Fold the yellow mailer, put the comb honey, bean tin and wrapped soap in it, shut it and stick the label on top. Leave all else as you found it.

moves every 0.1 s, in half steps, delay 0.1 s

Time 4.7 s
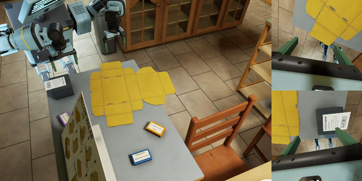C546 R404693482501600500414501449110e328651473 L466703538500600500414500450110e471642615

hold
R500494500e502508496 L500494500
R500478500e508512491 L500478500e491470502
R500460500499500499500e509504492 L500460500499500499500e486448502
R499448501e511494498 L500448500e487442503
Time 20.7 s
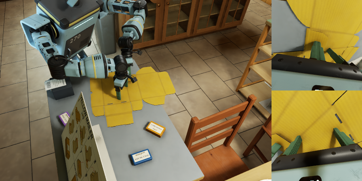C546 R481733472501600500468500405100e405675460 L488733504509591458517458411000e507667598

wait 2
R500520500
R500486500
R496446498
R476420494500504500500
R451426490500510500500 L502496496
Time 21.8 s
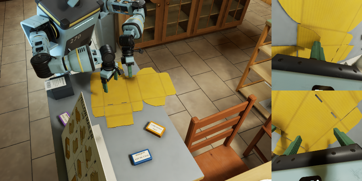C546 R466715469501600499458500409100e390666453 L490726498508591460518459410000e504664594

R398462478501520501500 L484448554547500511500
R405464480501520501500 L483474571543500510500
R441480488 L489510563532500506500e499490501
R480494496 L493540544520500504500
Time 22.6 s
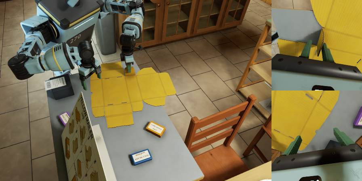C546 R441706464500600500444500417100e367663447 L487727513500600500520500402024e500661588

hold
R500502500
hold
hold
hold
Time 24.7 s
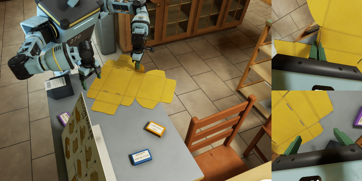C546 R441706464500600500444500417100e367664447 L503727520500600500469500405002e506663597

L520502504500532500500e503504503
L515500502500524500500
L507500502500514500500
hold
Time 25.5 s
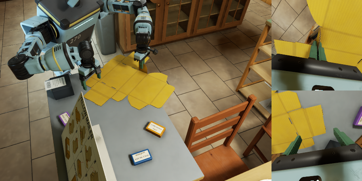C546 R441706464500600500444500417100e367664447 L508727521500600500445500417002e506664598

R574538475500498500460 L500494500
R590548471500498500460e579510513 L501456499
R588550470500498500460e577510517 L499420496499500499500
R578554474499498499460 L483434472492500488500
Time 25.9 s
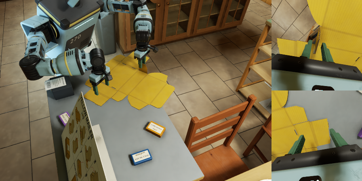C546 R457714458499600500445500417071e378666449 L508721520500600500445500417029e506662598

R561564478499498499460 L470482451486500478500
R535568488500498497460 L473542452483498472500
R512566495500500497465 L482584465483498472495
R503552500500500500500 L490590482488500484500e501532492
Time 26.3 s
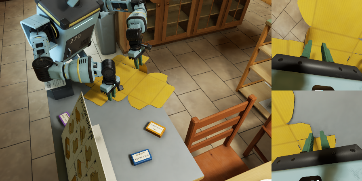C546 R467726454500600500446500416021e390671452 L504719513514599491445500416029e504658594

R500536500 L496570493493500493500
R500518500 L501552499
L500540500
L501526501
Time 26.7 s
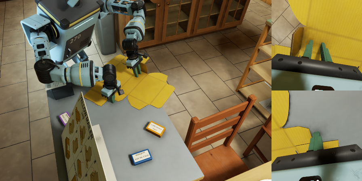C546 R467734454500600500446500416000e391675453 L502734510522596485445500416024e503664592

L501526501
R501506499
hold
R503504500
R508502506
R513500512
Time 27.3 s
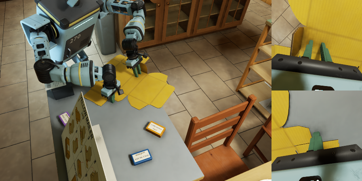C546 R467734455500600500445500416000e391675453 L502734510523596485445500416024e504665593

R513494512501500499500
R508488503503500497500
R507480505509500495500
R508478506512500492500
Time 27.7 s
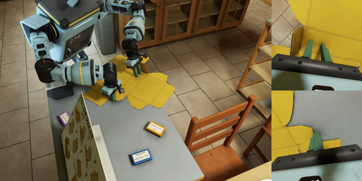C546 R468732456501600501445501416000e392675453 L502734510523596485445500416024e504665593

R509476508
R509478508
R506486500499500501500
R501498492494500502500
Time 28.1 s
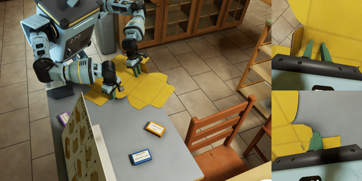C546 R469728457503600505445506416000e391673452 L502734510523596485445500416024e504665593

R497524487493500504500
R495544488494500505500
R499534493
R502512496
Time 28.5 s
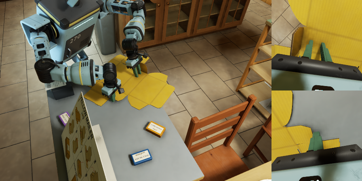C546 R468733455500600500445500416000e391674453 L502734510523596485446500416024e504665593

hold
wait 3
R503502497
R504502496
hold
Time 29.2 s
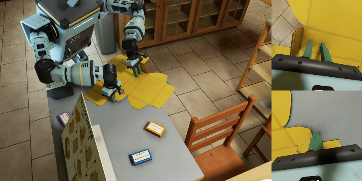C546 R468734455500600500445500416000e391675453 L502734510523596485446500416024e504665593

hold
hold
R505502503
R509502508501500499500
R508492506512500492500
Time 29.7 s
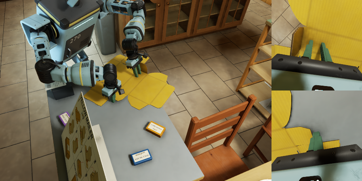C546 R468734455500600500445500416000e392675453 L502734510523596485446500416024e504665593

R505480506525500483500
R509472510532500479500
R512470513532500479500e475500490
R516472518531500481500e481504493
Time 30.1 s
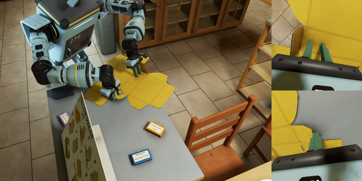C546 R469731456508599512446514417000e387676451 L502734510523596485445500416024e504665593

R518478524529500482500
R524484530528500483500
R528488534524500484500
R528492537
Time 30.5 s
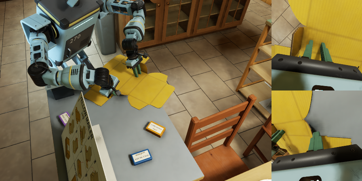C546 R473724462523591535450542424000e384678450 L502734510523596485445500416024e504665593

R527498540500500500500
R530504540494500505500
R530512540494500505500
R528520537496500504500
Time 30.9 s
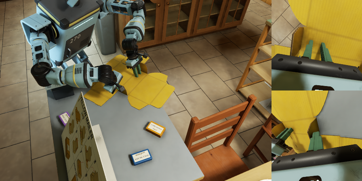C546 R478723470525589538451546426000e388679452 L502734510523596485445500416024e504665593

R522528531494500502500
R517532522
R515532516
R509526508
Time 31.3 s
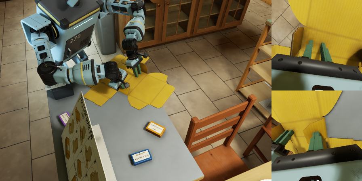C546 R483728478524591535451542424000e393680454 L502734510523596485445500416024e504665593

R507520505
hold
hold
hold
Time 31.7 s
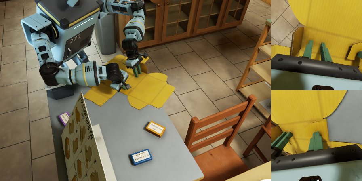C546 R484732479524591535450542424000e395682455 L502734510523596485445500416024e504665593

R520468525e519478507
R527438548500500503500e532462512 L501520501
R481448548493500507500e500464497 L499484501
R422478532487500509500e452472476 L491446505503500503500
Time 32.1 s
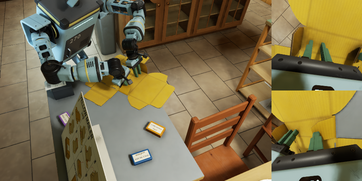C546 R486727483524591535451542424000e398678456 L502734510523596485445500416024e504665593

R389490510482500510500 L466432516501500504500
R383498497482500513500 L438454539504500507500e506466522
R385502485482500513500 L435478565508500509500e513474536
R385504476482498513500 L445494586508500512476e521484551
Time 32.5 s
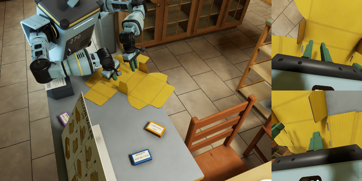C546 R467721488516596523447528420000e385672451 L495724515519597487445500416024e504658596

R384506472482498513500 L458504604509500513500e528492568
R385502476482500513500 L469502613508500512500
R386514483482500513500 L474508619508500512500
R394524489482500513500 L477506619508500512500
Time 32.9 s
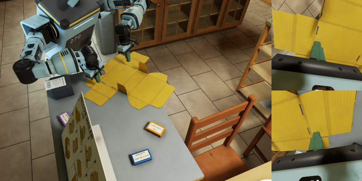C546 R442722483507599510446512417000e367670447 L485723536511599493445500416000e510656610

R422540497488500511500 L472514616509500513500
R455550500493500507500 L467524604509500513500e511510576
R482550500 L471540576508500509500
R494540500 L479552545505500506500
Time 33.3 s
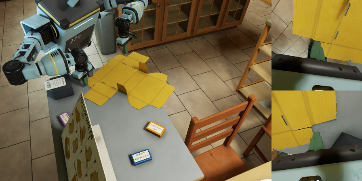C546 R425730482501600500445501416000e356672447 L479726560503600498445499416000e513658629

R500522500 L489552521
R500508500 L498542507
L500524500
hold
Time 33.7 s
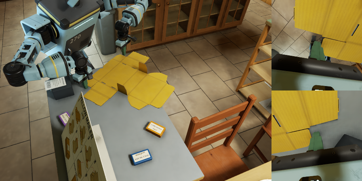C546 R424734482501600500445500416000e356674447 L476736567500600500445500416000e514663632

hold
L501500499
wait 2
R505506509 L495502494
R507504517 L488502489
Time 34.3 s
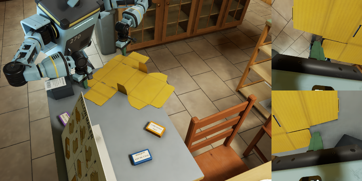C546 R424734482501600499445500416000e356674447 L476737566500600500445500416000e514664631

R509498519503500500500 L491498490499500501500
R506490513506500498500 L498490494497500503500
R506482510509498495500 L498482494491500505500
R505478509512498492500 L493476493488500508500
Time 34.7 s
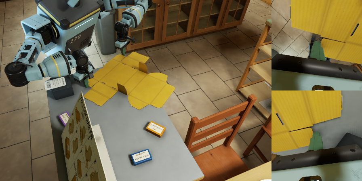C546 R425733484501600501445501417000e358674447 L475736565499600499446499416000e514664630

R506476510 L492476491491500505500
R505478509e500486500 L492476491
R503486503500500500500 L499480499501500499500
R498500494497500503500 L504490507506500498500
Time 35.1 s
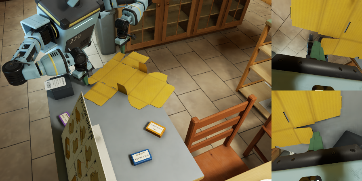C546 R426728485503600504445505416000e356672447 L474731564497600495446494416000e514662633

R495524491494500505500 L506518510507500496500
R495540491493500504500 L507542507506500495500e501512486
R498532494 L504536504
R499512499
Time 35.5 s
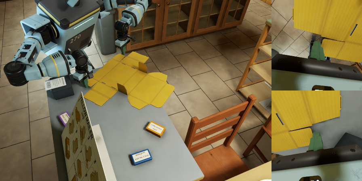C546 R425734484500600500445500416000e357673447 L476736566500600500445500416000e514662631

hold
hold
R503502503501498501500 L495500497
R505500506503496500500 L489496494499498501500
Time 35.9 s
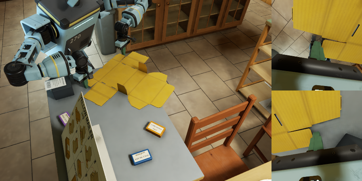C546 R425734484501600500445500416000e357674447 L475736566500600500445500416000e514663631

R508492509515498492500 L491486492488498508500
R508480509526500485500 L495478491475500517500
R508472512531500481500 L492472488468500521500
R509470516531500478500 L490472485468500521500
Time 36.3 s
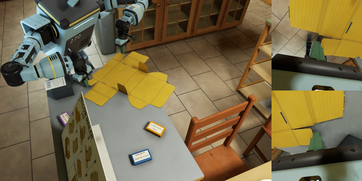C546 R426732485507599512447514417000e353674447 L474733565492599488447486417000e514664636

R513472521530500479500 L487474479469500519500
R517476525529500482500 L484476476471500518500
R521480532529500482500 L481478469471500518500e495514531
R524482533527500482500 L479480465475500517500e499510517
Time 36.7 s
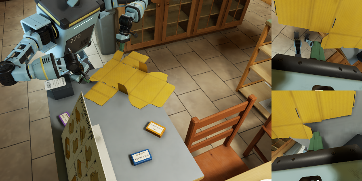C546 R429726489521592533451539422000e344674448 L471727561479592467451461422000e513668649

R523486538513500491500e513496497 L477484462
R526492541500500500500e540492491 L474492459500500500500
R529500541493500504500 L474500456506500495500
R526510541494500505500 L476510457507500493500
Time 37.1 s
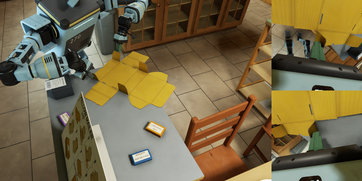C546 R433723496526588540453547425000e347674448 L466724553474588460453452426000e514668645

R523518538496500504500 L477520462507500496500
R521526532496500504500 L478526466
R517530525 L483530475501500499500
R512528519 L490528482
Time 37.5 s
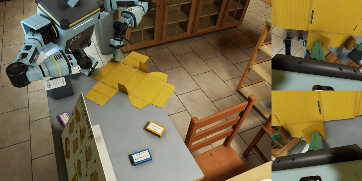C546 R439728505522591536452542423000e359675447 L461729544477591464451458424000e515668630

R508524512 L494524490
R504516507 L496518493
R503508503
hold
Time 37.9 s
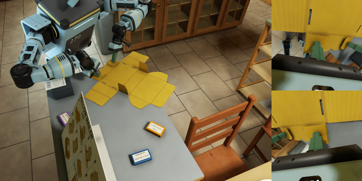C546 R440732507522591535451542423000e363678447 L459733542478591465451458424000e514671625

R501504501 L497504497
hold
R504498507 L496498493
R517468528 L482468471e495476467
R534440545503504500500 L470434451e490456447
R545448521513526512500 L485416474499504499500e490452471
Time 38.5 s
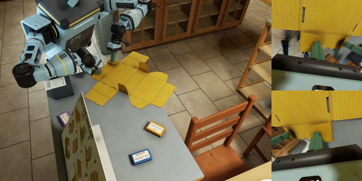C546 R442729510522591536451542423000e366677447 L458730540477591465451458424000e514669622

R550474490527548524540 L505422506502512496500e497454508
R552488478532560527540 L516448521504534489500
R554492479534562529540 L513476521505554482540
R553496488534560529540 L512492519504564478540
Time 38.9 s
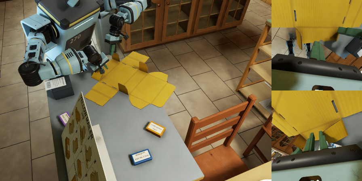C546 R454721510522587545421543455022e374675448 L458714539478593470436463433000e513660620

R552500499532560527540e524508506 L513494518506568476540
R552506513532562527526e524506506 L514496519507570475540
R551508522532562527500e528508507 L514496519507570475540
R552510526534560529500e532510509 L516496518507570475540
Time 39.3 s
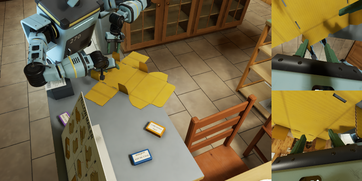C546 R465722511527579555404529506069e379677449 L461713543483597484406479474058e512658617

R554512527532558527500 L517496517506570476540
R552520534527552524500 L517494517506568476528
R546528540520540520510 L516496518507566475500e492478488
R528536526512522511500 L515504514506562476500
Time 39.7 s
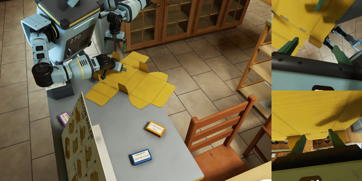C546 R475724517535572559411507545069e386679451 L464712546494600493402495518107e511655614

R508542509 L513514512504554480500
R500540500 L508510506504532489500
R500536500 L503504503502510496500
R499530499
